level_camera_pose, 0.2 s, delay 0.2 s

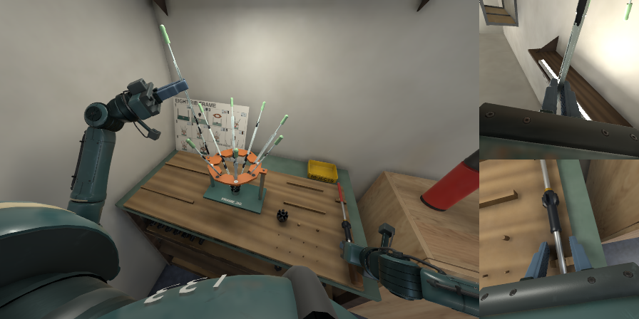R 359 552 210, 19 81 55, 95 0 -32, 34. L -146 116 432, 91 -30 29, -31 -1 95, 8. Base. Head 19 40. Camera 1342, 0 64 77, 100 0 0
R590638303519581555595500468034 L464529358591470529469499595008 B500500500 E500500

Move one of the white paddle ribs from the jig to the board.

R588631298 L454538368584517552448500585000
